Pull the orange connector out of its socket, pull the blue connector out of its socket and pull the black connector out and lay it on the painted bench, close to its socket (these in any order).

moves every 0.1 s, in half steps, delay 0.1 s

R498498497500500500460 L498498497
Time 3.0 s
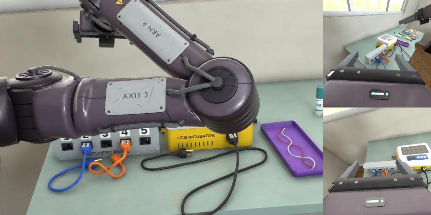C525 R462577510483554582598513512110e518569400 L387587491571527565568499426110e283616427

R496506498497500499460e508512525
R491520501495500499460e514528552
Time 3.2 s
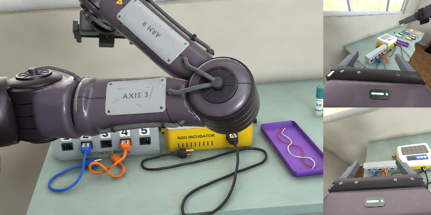C525 R462578510483555582598513512110e518570402 L386587491571527565568499426110e283615427

R483540507492500498500e518548585
R476562510485502495500e514548606 Le501500502
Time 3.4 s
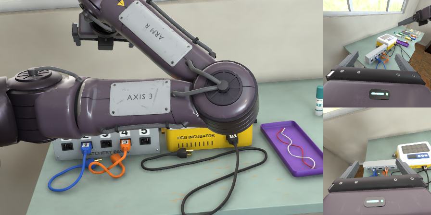C525 R461581511483556581598513512109e519572405 L386587491571527565568499426110e283615427

R469578511482502492460e506516596
R463590512477502493467e498488575
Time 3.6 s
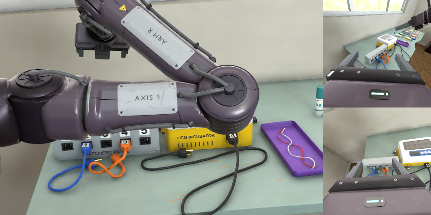C525 R458591513485563576599511510073e520578421 L387587492571527565568499427110e283615427

R460596512474502492500e495478577
R462598511474502492500
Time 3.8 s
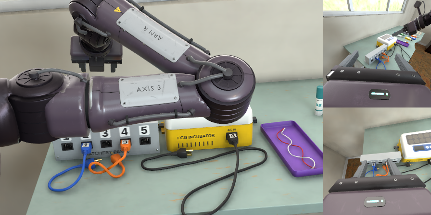C525 R454599514487569571599510509054e520576424 L386587491571527565568499427110e283615427

R463598512475502494500
R461598513475502494500
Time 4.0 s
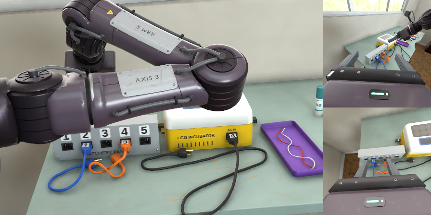C525 R449613516490577562600507507054e518575438 L386587491571527565568499427110e283615427

R462598511476500491500
R462596511477500493500e463514587
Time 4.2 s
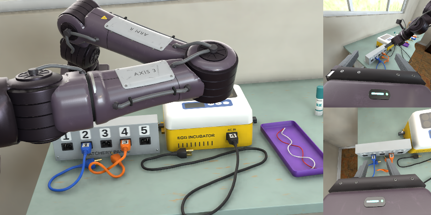C525 R446622517492582557600505506054e516576444 L386587491571527565568499427110e283615427

R464588510478502494500e461510576
R468576509481502495500e460510566
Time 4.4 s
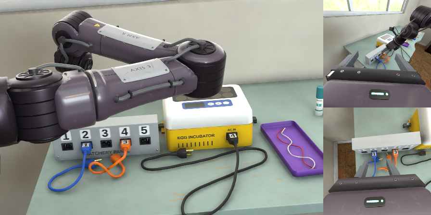C525 R442633519495587549600503506054e512577453 L386587491571527565568499427110e283615427

R475560505485500495500e469506551
R483540503489500497500e478498534
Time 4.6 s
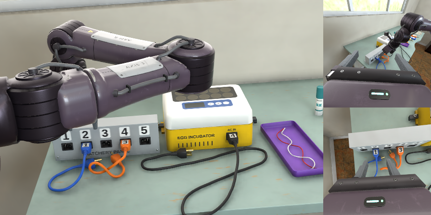C525 R438642520497591542600500505054e507579462 L386587491571527565568499427110e283615427

R489520502495500499500e487492522
Re494492510
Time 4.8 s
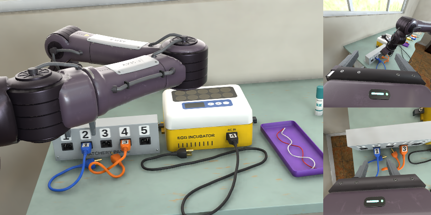C525 R437645521498592539600500505054e505578464 L386587491571527565568499427110e283615427

R499500498
hold
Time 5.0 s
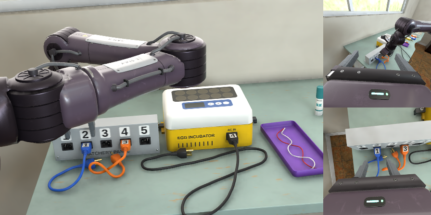C525 R437645521498592539600500505054e505577465 L386587491571527565568499427110e283615427

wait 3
R498496497
hold
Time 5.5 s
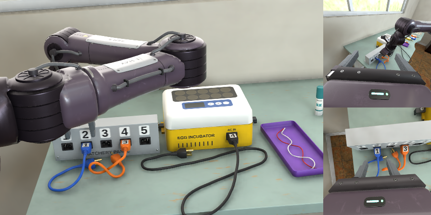C525 R437645521498592539600500505054e505577464 L386587491571527565568499427110e283615427

R498496497
hold
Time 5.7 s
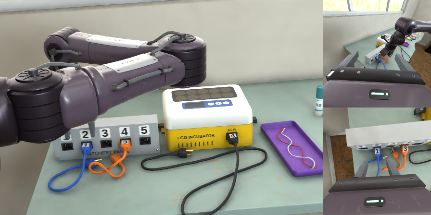C525 R437645521498592539600500505054e505577465 L386587491571527565568499426110e283615427

hold
R499500498
R499508503
R501518509
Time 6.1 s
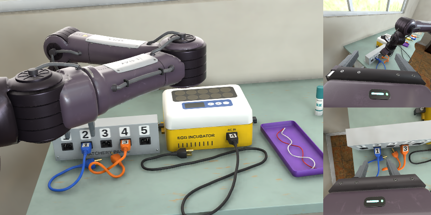C525 R437645521498592539600500505054e505577465 L386587491571527565568499426110e283615427

R501532518
R500544523
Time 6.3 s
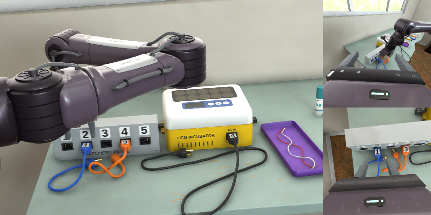C525 R437647522498592539600500505054e505578465 L386587491571527565568499426110e283615427

R499544526
R499538522
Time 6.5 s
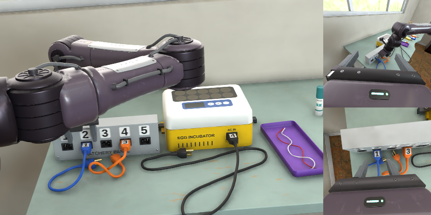C525 R437653525498592539600500505054e503580467 L386587491571527565568499427110e283615427

R500534516
R498530513
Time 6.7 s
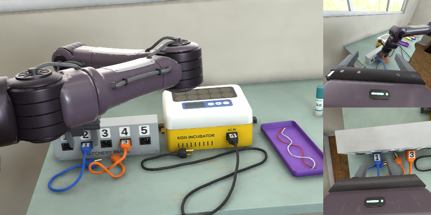C525 R437657527498592539600500505054e503581467 L386587491571527565568499427110e283615427

R499526510
R500520507500500500460
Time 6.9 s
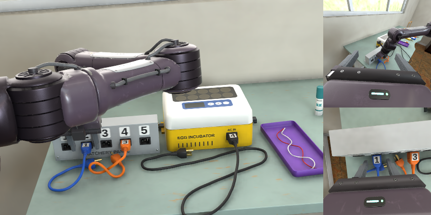C525 R437660529498592539600500505054e502582468 L386587491571527565568499427110e283615427

R499512503500500500460
R498504501500500500460
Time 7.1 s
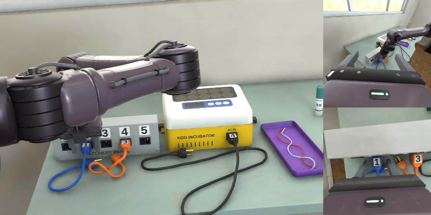C525 R437663530498592539600500505054e502583468 L386587491571527565568499427110e283615427

hold
R499498498500500500460
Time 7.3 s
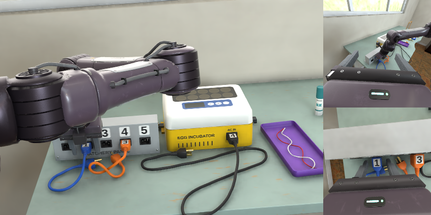C525 R437664531498592539600500505046e502583468 L386587491571527565568499427110e283615427

R498498497500500500468
hold
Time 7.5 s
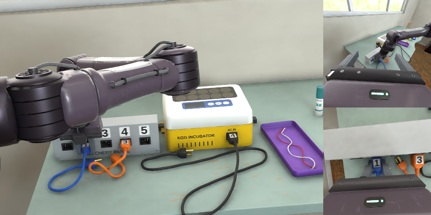C525 R437664531498592539600500505026e502583468 L386587491571527565568499426110e283615427

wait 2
R499498491
R499498487
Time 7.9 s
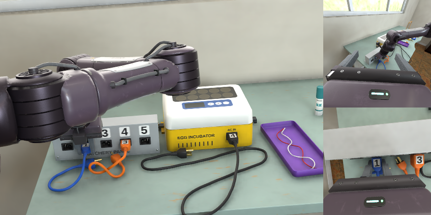C525 R437664531498592539600500505026e502583468 L387587491571527565568499426110e283615427

R499498479
R499498475
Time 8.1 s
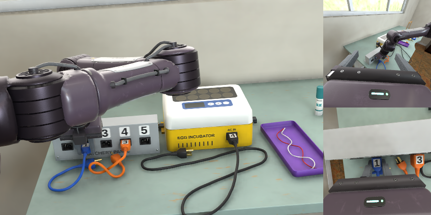C525 R437664531498592539600500505026e502583468 L386587492571527565568499427110e283615427

R498498469
R499496463
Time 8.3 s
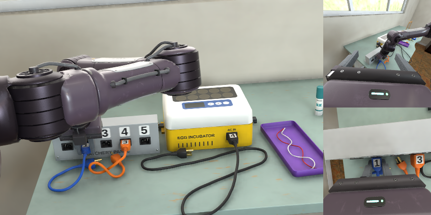C525 R437664531498592540600500504026e503583467 L386587492571527565568499427110e283615427

R498496462497498499500
R499498463
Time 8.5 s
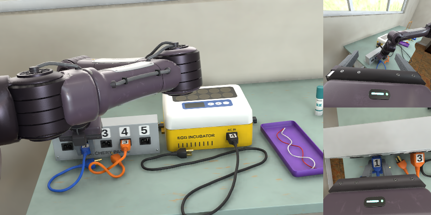C525 R437664528498592540600500505026e503583466 L386587492571527565568499427110e283615427

R499498479
R501500490
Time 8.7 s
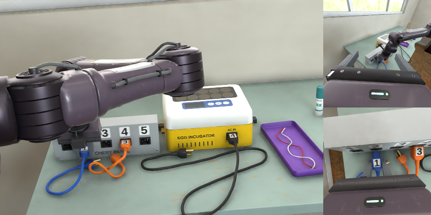C525 R437663524498592539600500505026e504583465 L386587490571527565568499426110e283615427

hold
R501500497
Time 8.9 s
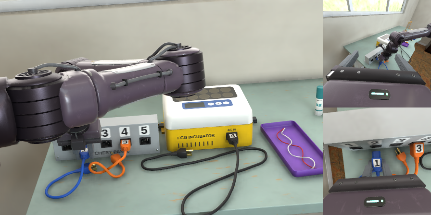C525 R437664523498592539600500505026e504583465 L386587491571527565568499426110e283615427

hold
hold
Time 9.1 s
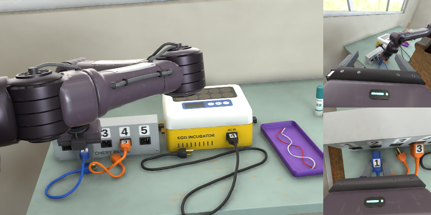C525 R437664524498592539600500505026e504583465 L386587492571527565568499426110e283615427

R489498497
R477502500
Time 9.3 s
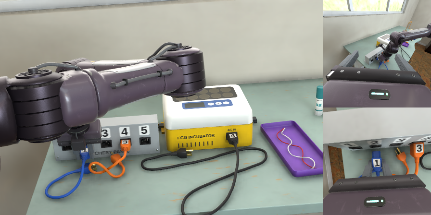C525 R437664523498592539600500505026e504583466 L386587491571527565568499426110e283615427

R468506500e478500529
R463510501
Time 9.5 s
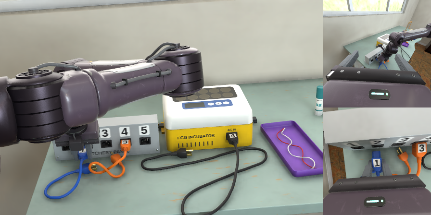C525 R434665523498592539600500505026e501583469 L387587491571527565568499427110e283615427

R472516500
R485522497
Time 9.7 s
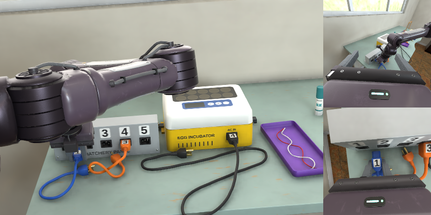C525 R431666524498592539600500505026e499584471 L386587491571527565568499427110e283615427

R495522499
R498520497
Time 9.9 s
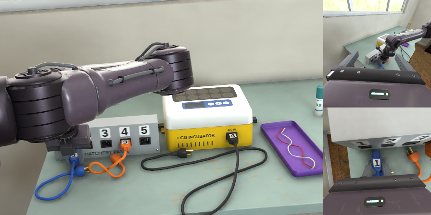C525 R429669524498592539600500505026e498585472 L386587491571527565568499427110e283615427

R501512497
R499508498500500500518
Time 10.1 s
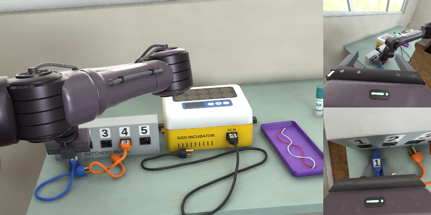C525 R429671524498592539600500505026e498586472 L386587491571527565568499426110e283615427

hold
R502504499
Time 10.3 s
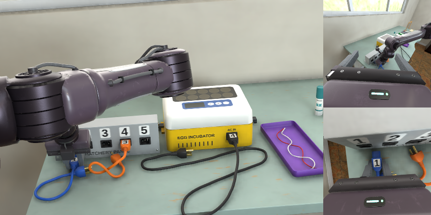C525 R429671524498592539600500505027e498586472 L386587491571527565568499426110e283615427

R503502501
hold
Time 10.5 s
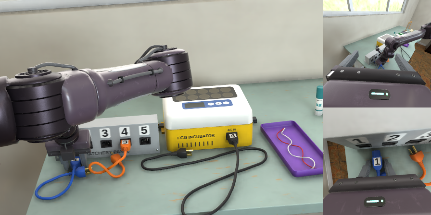C525 R430671524498592539600500505043e498586472 L386587491571527565568499426110e283615427

hold
hold
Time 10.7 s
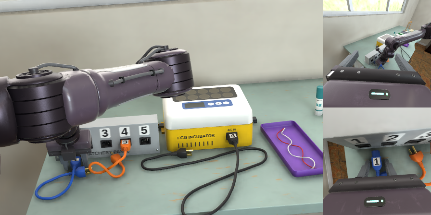C525 R430671524498592539600500505043e498586472 L387587491571527565568499426110e283615427

hold
R497490495
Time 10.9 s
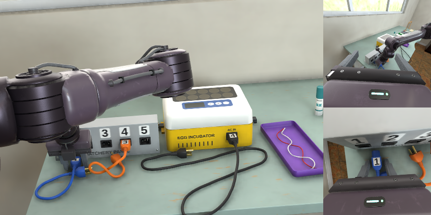C525 R430671524498592539600500505043e498586472 L386587491571527565568499426110e283615427

R496474489
R498452485
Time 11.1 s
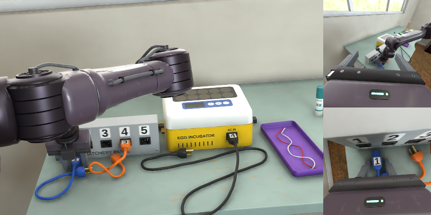C525 R430670523498592539600500505044e498586472 L386587491571527565568499427110e283615427

R501432486502500499510 L500498496
R508418490
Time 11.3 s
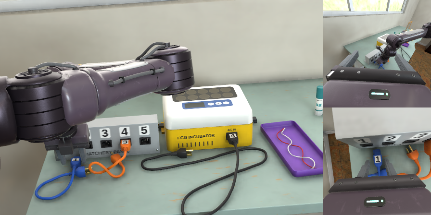C525 R429664522498592539600500505044e499584471 L386587491571527565568499427110e283615427

R521416497e516462488
R551442500500502500500e530462464
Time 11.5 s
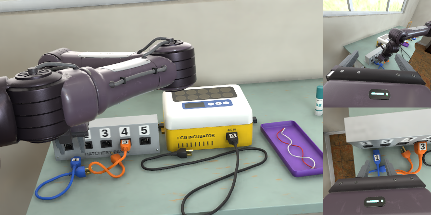C525 R431655521498592539600500505044e500581470 L386587491571527565568499426110e283615427

R580472502
R596492501500502500500
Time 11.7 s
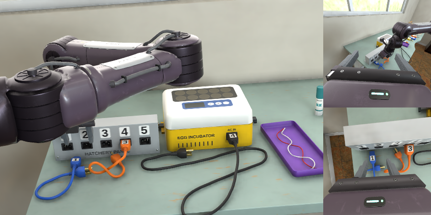C525 R438650522498592539600500504054e504577466 L386587491571527565568499426110e283615427

R597500503
R590502503500502500500
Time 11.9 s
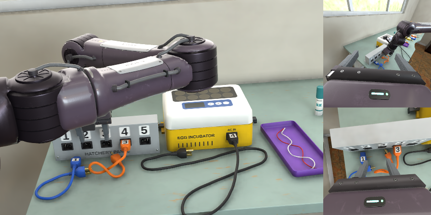C525 R451650522499592539600500504054e512577453 L387587491571527565568499426110e283616427

R575502502
R554500501
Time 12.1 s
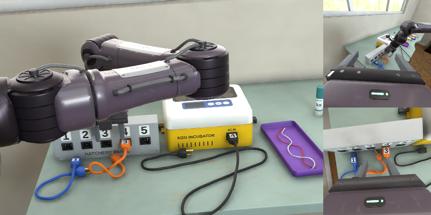C525 R458650523498592539600500503054e514577450 L387587491571527565568499426110e283616427

R534500499
R516498500
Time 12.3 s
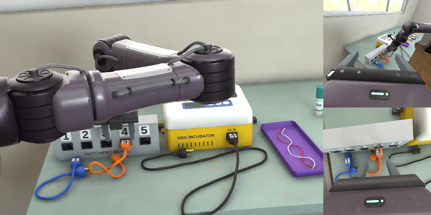C525 R464650523498592539600500503054e516577443 L387587491571527565568499426110e283616427

R506498499
hold
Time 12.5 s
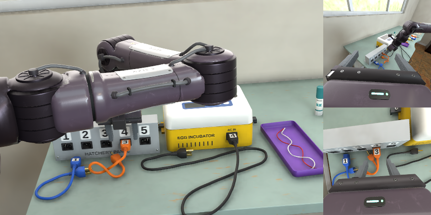C525 R465650523499592539600500503054e517577443 L387587491571527565568499426110e283616427

hold
hold
R499506505
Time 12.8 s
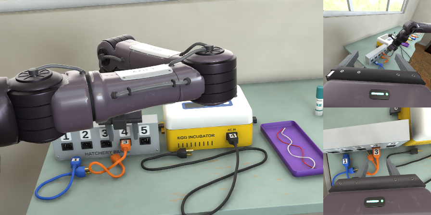C525 R465650523499592539600500503054e517577443 L386587491571527565568499427110e283616427

R497518515
R497528523
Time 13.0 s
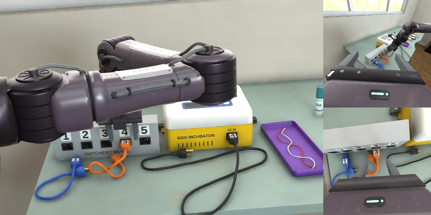C525 R465652524499592539600500503054e516577445 L387587491571527565568499427110e283616427

R499534526
R497534523502498499500
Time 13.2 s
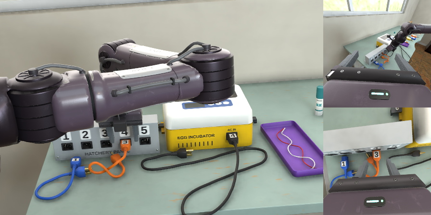C525 R465654527499592539600500503054e515578446 L387587491571527565568499427110e283616427

R497532515
R498526513
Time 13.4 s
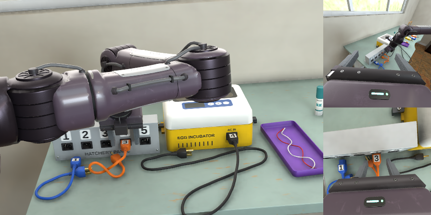C525 R465658530499592539600500504054e514578448 L387587492571527565568499427110e283616427

R499522510500500500460
R499512503500500500460
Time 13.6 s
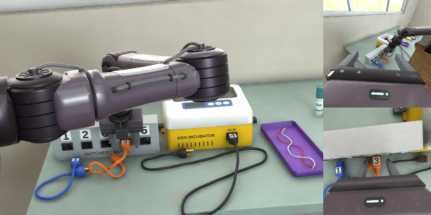C525 R465662532499592540600500504054e513579451 L387587491571527565568499426110e283615427

R499504498500500500460
hold
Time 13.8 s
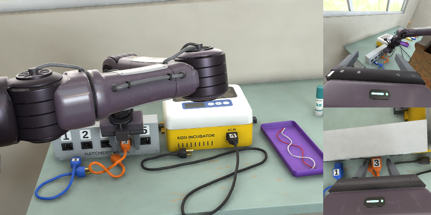C525 R465664532499592539600500504054e513579451 L387587491571527565568499427110e283615427

R499498498
R497498499500500500460
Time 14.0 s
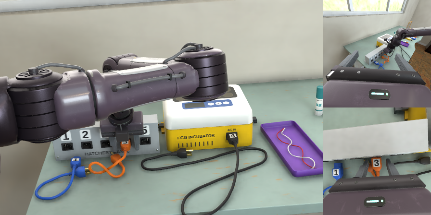C525 R465664532499592539600500504037e513579451 L387587491571527565568499426110e283615427

R497498499500500500470
hold
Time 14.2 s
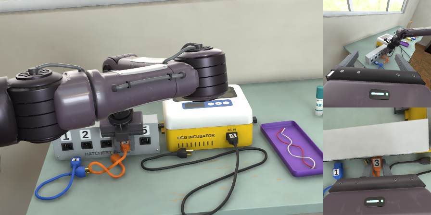C525 R465664532499592539600500504026e513579451 L386587491571527565568499427110e283615427

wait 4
R500498493
R500498488
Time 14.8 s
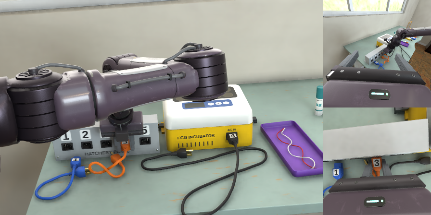C525 R465664532499592539600500504026e513579451 L387587491571527565568499426110e283616427

R499498482
R500498477
